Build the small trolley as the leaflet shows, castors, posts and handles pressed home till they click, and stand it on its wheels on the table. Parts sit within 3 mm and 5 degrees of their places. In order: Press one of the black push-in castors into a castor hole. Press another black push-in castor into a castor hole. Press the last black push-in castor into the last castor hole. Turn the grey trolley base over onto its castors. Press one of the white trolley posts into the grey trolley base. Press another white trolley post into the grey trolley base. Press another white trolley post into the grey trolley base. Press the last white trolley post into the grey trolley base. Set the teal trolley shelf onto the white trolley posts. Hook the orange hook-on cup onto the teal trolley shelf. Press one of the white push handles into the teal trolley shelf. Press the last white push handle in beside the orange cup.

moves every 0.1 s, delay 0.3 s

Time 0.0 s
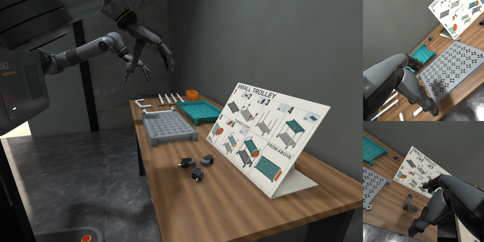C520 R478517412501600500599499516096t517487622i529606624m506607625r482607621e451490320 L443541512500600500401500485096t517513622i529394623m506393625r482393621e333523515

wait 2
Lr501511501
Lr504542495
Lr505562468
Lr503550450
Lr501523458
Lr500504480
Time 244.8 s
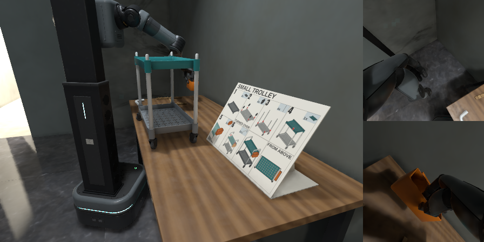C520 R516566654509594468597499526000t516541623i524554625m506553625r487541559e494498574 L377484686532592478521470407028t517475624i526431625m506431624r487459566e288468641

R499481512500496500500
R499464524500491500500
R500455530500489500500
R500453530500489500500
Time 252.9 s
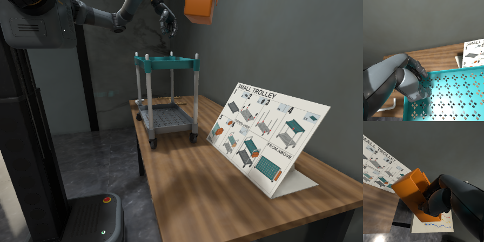C520 R508470388498594466600500494000t517541623i524554625m506553624r486543556e427457342 L485484510494592462425470441028t517475624i526431625m506431624r487459566e406468573

R500500500500499500500
hold
hold
hold
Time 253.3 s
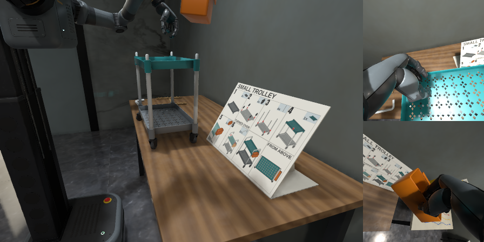C520 R507470387497594466600500492000t517541623i524554625m506553624r486543556e426457341 L486484509493592462424470443028t517475624i526431625m506431624r487459566e408468572

hold
hold
R500497500 L500498500
R500491500e500492500 L500491500e500492500
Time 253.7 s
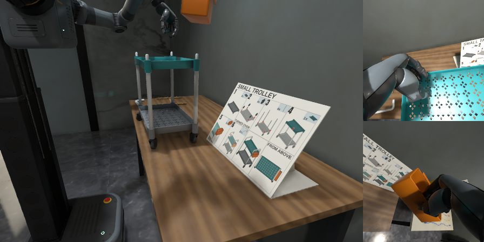C520 R507470386498594466600500494000t517541623i524554625m506553624r486543556e426457341 L486484509493592462424470442028t517475624i526431625m506431624r487459566e408468572

R500484500e500483500 L500483500e500483500
R499477500e500478500 L499477500e500478500
R499472500e501477501 L499473500e500477500
R499473501e501477501 L499474500e500477500
R500477501t506532483i498479490e500478500 L500478500e500477500
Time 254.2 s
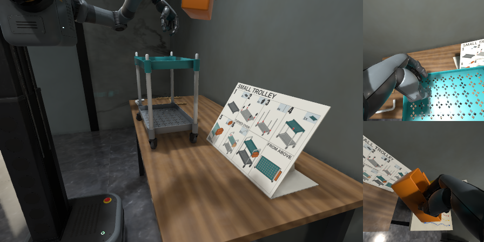C520 R507466387498594466600500493000t517541623i524554625m506553624r486543556e426453341 L486480509493592462424470442028t517475624i526431625m506431624r487459566e408464572

R500479500e500478500 L500479500e500478500
R500478500e500478500 L500477500e500478500
R500479500e499478500 L499478500e500478500
R499483500e499481499 L499484500e499482501
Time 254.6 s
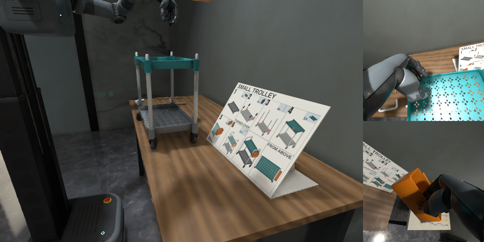C520 R507455387498594466600500494000t517541623i524554625m506553624r486543556e426443341 L486470509493592462424470442028t517475624i526431625m506431624r487459566e408454572

R499490500e498486499 L500491500e498487501
L500497500
hold
hold
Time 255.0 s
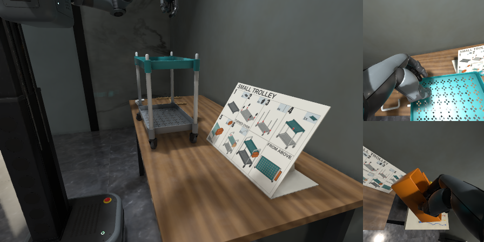C520 R507447386498594466600500493000t517541623i524554625m506553624r486543556e426434341 L486461509493592462424470442028t517475624i526431625m506431624r487459566e408445572

hold
hold
B495500500
B481500500
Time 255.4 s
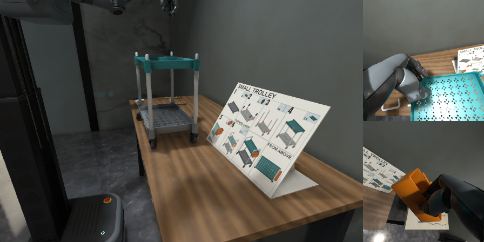C520 R507446387498594466600500493000t517541623i524554625m506553624r486543556e426432341 L486460509493592462424470443028t517475624i526431625m506431624r487459566e408444572

B466500500
B458500500
B460500499
B469500499
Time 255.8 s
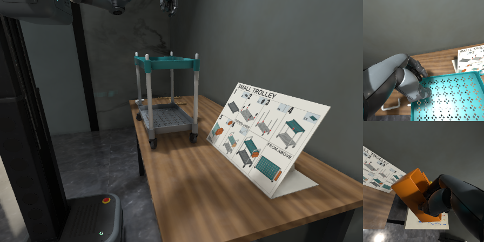C520 R505447386497594466600501493000t517541623i524554625m506553624r486543556e423432340 L484461509493592462424470443028t517475624i526431625m506431624r487459566e404444571

B485500500
B497500505
B501500515
B501500527
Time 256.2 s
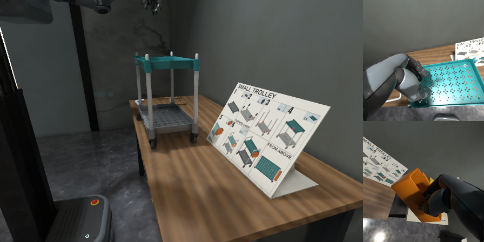C520 R485445381499594466600499493000t517541623i524554625m506553624r486543556e407432336 L464459503494592462423471443028t517475624i526431625m506431624r487459566e389444567

R497498502 L496498502 B501500537
B500500545
B500500553
B500500561
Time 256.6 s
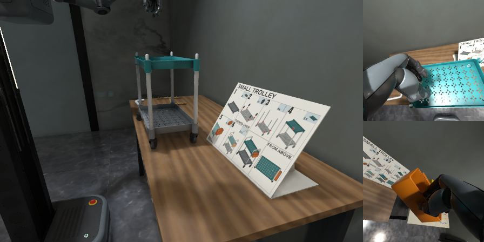C520 R492447387498594466600501497000t517541623i524554625m506553624r486543556e410432338 L466461508494592462426470440028t517475624i526431625m506431624r487459566e384444569

B500500567
R505501502 L504502502 B500500572
L499500501 B500500576
B500500580
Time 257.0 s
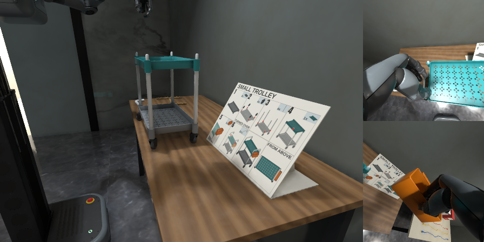C520 R496445411505594466599500513000t517541623i524554625m506553624r486543556e427432351 L452459527501592461436471429028t517475624i526431625m506431624r487459566e364444574

R495498500 B500500582
B500500580
B500500579
B500500577
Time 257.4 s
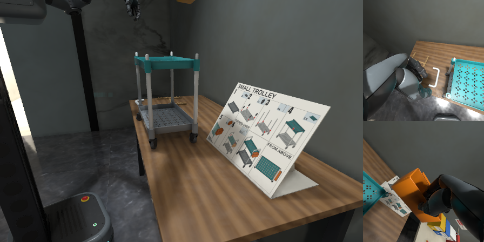C520 R502446448512594468594500534000t517541623i524554625m506553624r486543556e447433373 L433460551509592462454470417028t517475624i526431625m506431624r487459566e335444577

B500500573
B500500567
B500500561
B500500554
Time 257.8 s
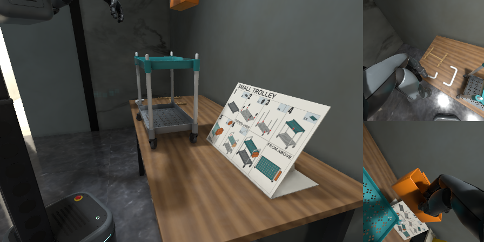C520 R498446487519594472583500556000t517541623i524554625m506553624r486543556e462433401 L406460570518592465475470408028t517475624i526431625m506431624r487459566e305444572

R501500498 L501500499 B500500545
L502500499 B500500535
B500500525
L502499499 B500500515
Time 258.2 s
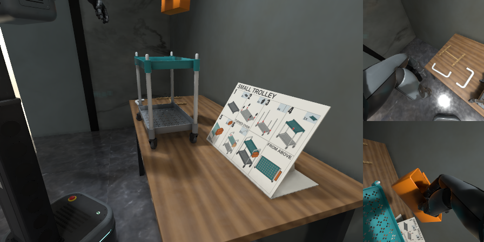C520 R489446513524594475572500569000t517541623i524554625m506553624r486543556e469433425 L384460580524592469491470405028t517475624i526431625m506431624r487459566e283444564

R501499498 L502499499
hold
hold
hold
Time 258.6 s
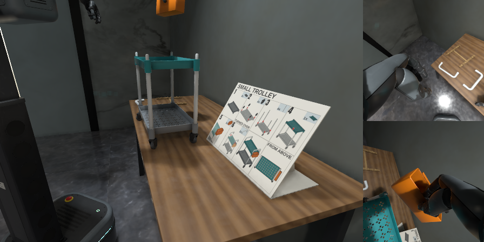C520 R482446527526594478565500576000t517541623i524554625m506553624r486543556e470432435 L371460584527592471500470405028t517475624i526431625m506431624r487459566e274444559

hold
hold
R499501501500501500500 L498500501501501500500
R496506507501508500500 L494502504504507498500
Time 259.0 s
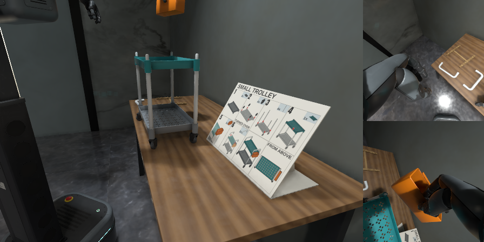C520 R482446527526594478565500576000t517541623i524554625m506553624r486543556e470432435 L372460583527592472500470404028t517475624i526431625m506431624r487459566e274444559

R492511515502514501500 L490504509508513497500
R489514520503517501500e504508532 L487506512509516496500
R488515520503518500500e502504531 L486506513509516496500
R489515519503518500500t506531484i498478489m500482488e500503529 L486506512510516496500
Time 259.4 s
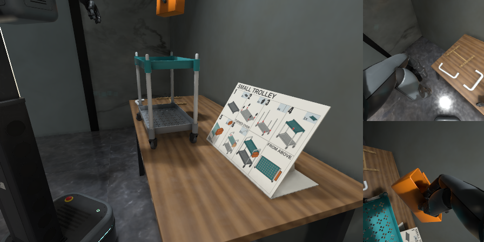C520 R482447528525594477569500573000t517541623i524554625m506553624r486543556e470433437 L371460584526593473496473404028t517475624i526431625m506431624r487459566e272444558

R489514518503518501500e499502531 L487505510510516496500
R490514517503518501500e498496529 L488506508510516496500
R490515517503517500500 L489508508510516496500
R490515518503517500500 L489509506510516496500
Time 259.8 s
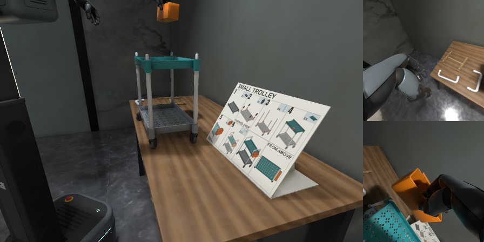C520 R477454536517596476585498552000t517541623i524554625m506553624r486543556e471436451 L365463590525595480472487405028t517475624i526431625m506431624r487459566e261446553

R490515518503517501500e494473523 L489512504509516496500
R490514517503518501500e493473523 L490514501509516496500
R490514517503518501500e492483524 L490515498510516496500
R490514517503518501500e490490528 L492517494510515496500
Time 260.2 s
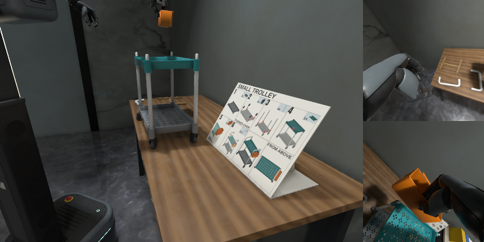C520 R472460544509597476596498527000t517541623i524554625m506553624r486543556e470433463 L361466593527596488449503414028t517475624i526431625m506431624r487459566e252447546

R491514517503518500500e489492527 L493520492509515496500
R490515517503517500500e488492526 L495522489509516496500
R490515517504517500500e488497525 L495524487509516497500
R490514517504517501500e487501526 L495525485509516497500
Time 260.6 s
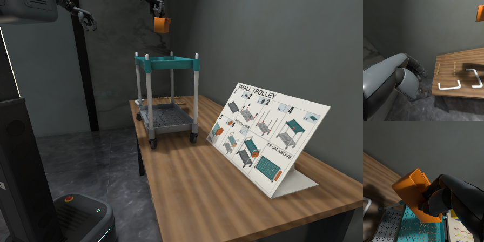C520 R467467552501598479600499500000t517541623i524554625m506553624r486543556e466425474 L357473593530595495430518430028t517475624i526431625m506431624r487459566e244448539

R490514517503518501500e485500526 L495526484509516496500
R491516515502518501500e484500526 L496527484510516496500
R492518511500517501500e485504523 L496527484510516496500
R497521502495516501500e486503518 L496527484509516497500
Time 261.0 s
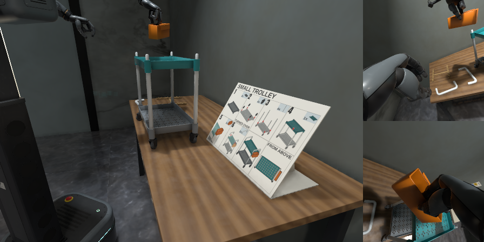C520 R464473559496598483597500477000t517541623i524554625m506553624r486543556e461423485 L355482589533594499419528450028t517475624i526431625m506431624r487459566e239448533

R501524493491515502500e486499516 L496525485509515497500
R505524485489513503500e488497514 L498515490506509498500
R506524481487511503500e488499513 L499505496
R505522482489513502500e488501513
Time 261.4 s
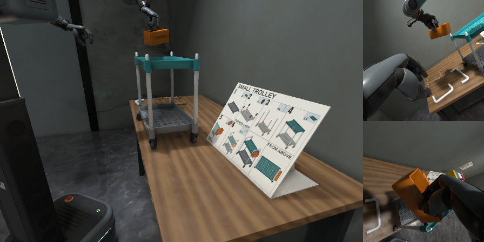C520 R460480565490598485588502452000t517541623i524554625m506553624r486543556e454424495 L353494582540592504411539475028t517475624i526431625m506431624r487459566e236450529

R503520486492515501500e488504513 L500500500
R500516493495516500500e487506512
R496513498498517498500e488507511
R495512500500518498500e490508509
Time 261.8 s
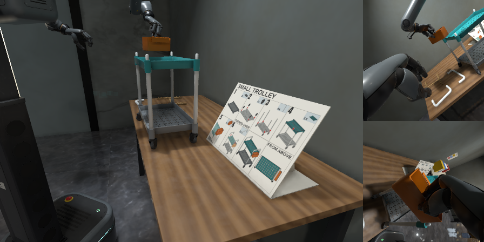C520 R461492557481593470575494434000t517541623i524554625m506553624r486543556e449424501 L353499579542590506410543488028t517475624i526431625m506431624r487459566e236452527

R495512499501517498500e493508508
R497513496501514498500e496504504
R500514492500511498500e499502501
R502513489500506499500e502497499
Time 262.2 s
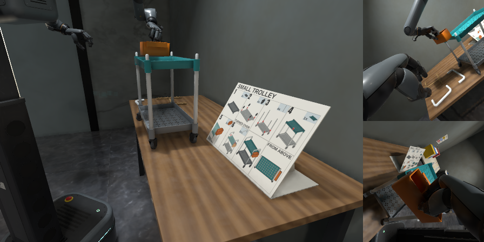C520 R460499555474592472555491417000t517541623i524554625m506553624r486543556e444427505 L353499579542590506410543488028t517475624i526431625m506431624r487459566e236452527

R503510489500502500500e503494497
R502505493e501494498
R501501497
hold
